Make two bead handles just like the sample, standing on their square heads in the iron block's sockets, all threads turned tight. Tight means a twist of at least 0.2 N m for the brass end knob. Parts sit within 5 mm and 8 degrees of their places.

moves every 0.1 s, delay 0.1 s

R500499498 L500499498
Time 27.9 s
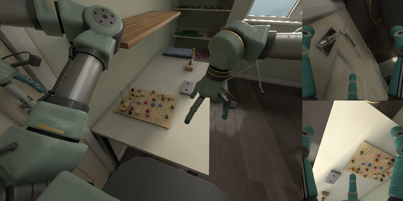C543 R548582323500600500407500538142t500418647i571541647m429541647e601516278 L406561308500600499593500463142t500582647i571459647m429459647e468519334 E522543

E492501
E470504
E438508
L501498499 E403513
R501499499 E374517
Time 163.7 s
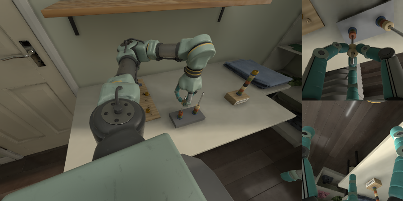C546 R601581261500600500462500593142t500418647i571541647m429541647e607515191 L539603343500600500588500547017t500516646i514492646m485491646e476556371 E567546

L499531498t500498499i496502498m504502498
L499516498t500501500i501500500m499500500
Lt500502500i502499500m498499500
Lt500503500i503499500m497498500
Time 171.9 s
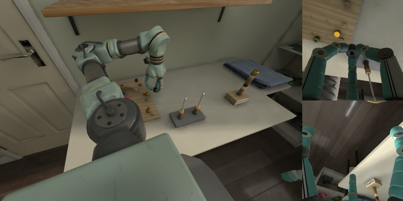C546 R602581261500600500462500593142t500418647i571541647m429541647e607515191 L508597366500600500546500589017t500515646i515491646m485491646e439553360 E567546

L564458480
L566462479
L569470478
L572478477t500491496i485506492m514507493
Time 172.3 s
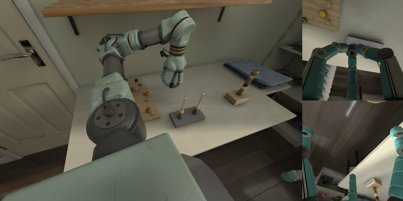C546 R602581261500600500462500593142t500418647i571541647m429541647e607515191 L527585361500600500546500589017t500515646i515491646m485491646e461549369 E567546

L573484477
L571488478
L561491481
L548494484
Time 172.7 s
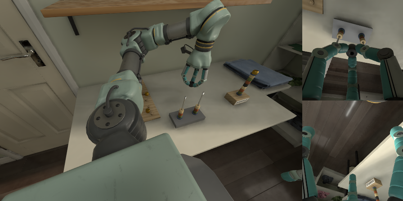C546 R601581261500600500462500593142t500418647i571541647m429541647e606515191 L549580354500600500546500589017t500515646i515491646m485491646e485545371 E567546

L530496489
hold
hold
hold
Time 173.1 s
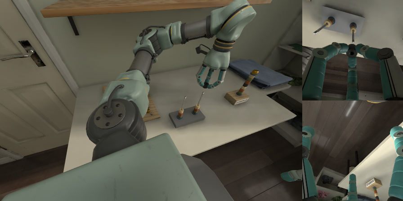C546 R601581261500600500462500593142t500418647i571541647m429541647e606515191 L561578351500600500546500589017t500515646i515491646m485491646e498543369 E567546

hold
hold
L500506499
L500513500
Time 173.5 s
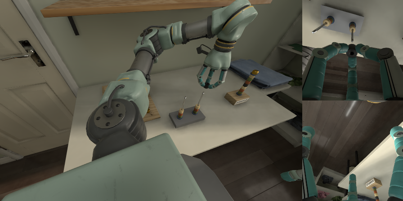C546 R601581261500600500462500593142t500418647i571541647m429541647e606515191 L562579351500600500546500589017t500515646i515491646m485491646e498544369 E567546

L500519500
L500520500
L499517499
L499514499
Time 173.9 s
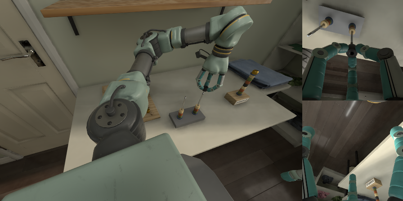C546 R601581261500600500462500593142t500418647i571541647m429541647e606515191 L562584351500600500546500589017t500515646i515491646m485491646e498546370 E567546

L499509498
hold
hold
hold
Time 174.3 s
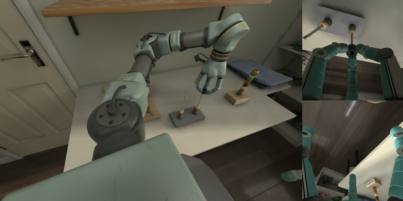C546 R601581261500600500462500593142t500418647i571541647m429541647e606515191 L562587351500600500546500589017t500515646i515491646m485491646e497549370 E567546

hold
L498489501t500493497i489505495m511505495
L494481503t500498499i496502498m504502498
L486479511500497500500t500501500i501500500m499500500
L476484519500494500500t500502500i502499500m498499500
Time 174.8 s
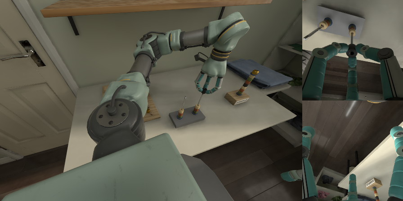C546 R601581261499600500462500593142t500418647i571541647m429541647e606515191 L561586351500600500546500589018t500515646i515491646m485490646e497548370 E567546

L464497530500489500500t500503500i502498500m497498500
L455509539500485500500t500498499i498501499m502502499
L450523542500481500500t500494498i492505497m508505497
L450533542500479500500t500492497i490507496m510506496
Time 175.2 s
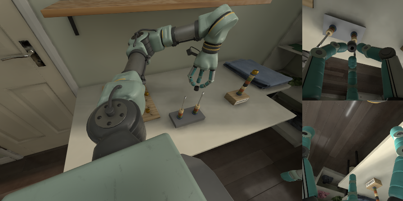C546 R601581261500600500462500593142t500418647i571541647m429541647e606515191 L551584361500600500536500593020t500516646i516490646m483490646e483548371 E567546

L451540541501477500500t500497499i495503498m505503498
L451541541501476500500t500506501i505497501m496498501
L449535543501475500500t500511502i510494503m490495503
L446528546500475500500t500510502i509495503m491495503
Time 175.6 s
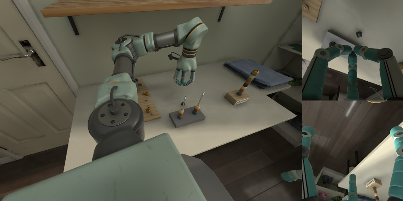C546 R601581261500600500462500593142t500418647i571541647m429541647e607515191 L538594372500600500517500599009t500513645i510494644m489494644e470552370 E567546

L444522548500475500500
L443518549500475500500
L442517549501474500500
L442517549501474500500
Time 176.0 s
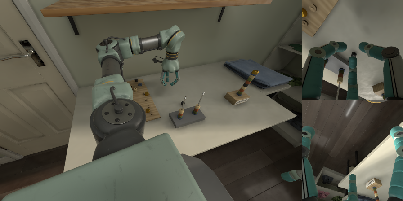C546 R602581261500600500462500593142t500418647i571541647m429541647e607515191 L522603386500600499491501600028t500523647i519489647m481489646e455552367 E567546

L442517549501474500500
L442517549501475500500
L442517549500475500500e485501494
L442517549500476500500e490503497
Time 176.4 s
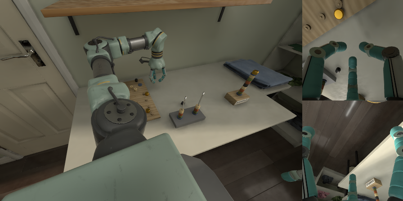C546 R602581261500600500462500593142t500418647i571541647m429541647e607515191 L505608401500600500464500593028t500523647i519489647m481489647e446551363 E567546

L442517549501477500500
L442517549501478500500
L443518549501479501500
L445518547501482501500
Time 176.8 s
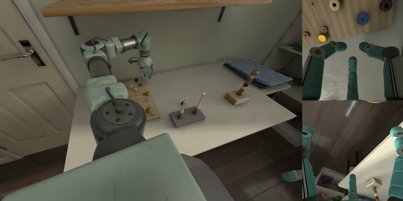C546 R602581261500600500462500593142t500418647i571541647m429541647e607515191 L486615418501600499440501580028t500523647i519489647m481489647e443551362 E567546

L454518539501487501500
L465516529
L478511517
hold
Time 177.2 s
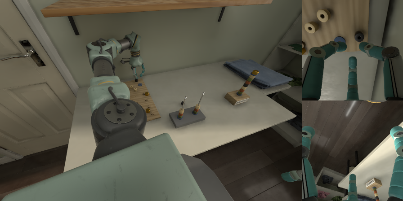C546 R602581261500600500462500593142t500418647i571541647m429541647e607515190 L473620429500600499430501572028t500523647i519489647m481489647e448553364 E567546

L495501502
L498499500
hold
hold
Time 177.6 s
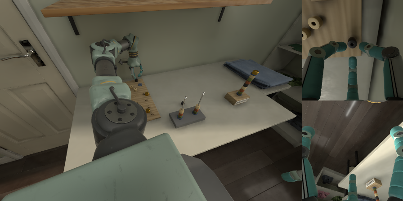C546 R602581261500600500462500593142t500418647i571541647m429541647e607515190 L470622432500600500430500571028t500523647i519489647m481489647e449553365 E567546

L500507498
L500515498
L500521498
L500521498
L499515498
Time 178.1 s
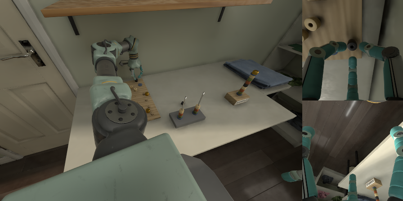C546 R602581261500600500462500593142t500418647i571541647m429541647e607515190 L470626432500600500430500571028t500523647i519489647m481489647e450554365 E567546

hold
hold
Lt500496500i496502500m504502500
Lt500495500i495503500
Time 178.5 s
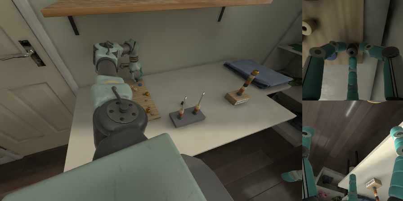C546 R602581261500600500462500593142t500418647i571541647m429541647e607515190 L470630432500600500430500571028t500523647i519489647m481489647e451554365 E567546

Lt500495500m505502500
Lt500495500i495503500m505503500
Lt500499499i498501499m501501499
Lt500496497i493504496m506504496
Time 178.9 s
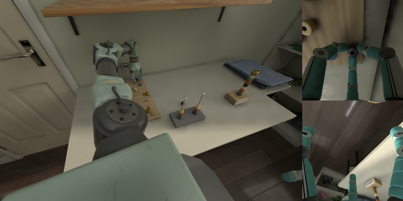C546 R602581261500600500462500593142t500418647i571541647m429541647e607515190 L470630432500600500430500571020t500518647i515491647m484491647e451554365 E567546

L500499499t500491495i488507493m511506493
Lt500489495i486508492m514507492
L500497499
L500489498m513507494
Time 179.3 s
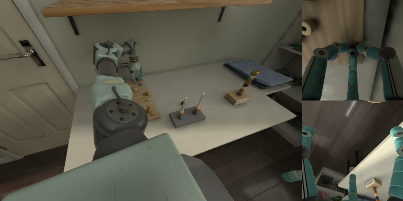C546 R602581261500600500462500593142t500418647i571541647m429541647e607515190 L470630432500600500430500571017t500517646i514492646m485492646e451555365 E567546

L501480497
L504470493500501500500
L509465486500503500500
L518465473500506500500
